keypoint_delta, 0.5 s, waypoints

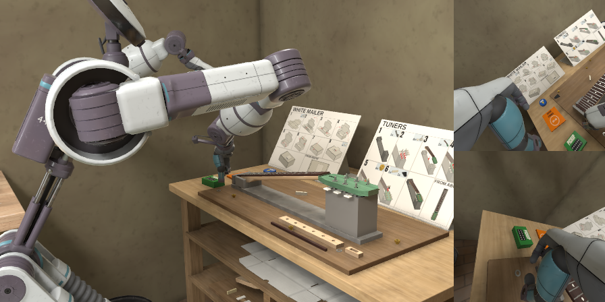R -35 513 1704, 1 100 -1, 9 1 100, 13, tips 24 35 133, 26 82 135, 9 54 92. L -83 214 1881, 0 100 0, -94 0 -35, 42, tips 21 -16 153, 21 -101 155, 9 -55 92. Base. Camera 566, -1 23 97, 100 4 0

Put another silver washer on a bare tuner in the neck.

R486542500499501498500500507t500500500i500500500m500501500 L500500499505499502497499498t500500500i500501500m500500500 B500500500
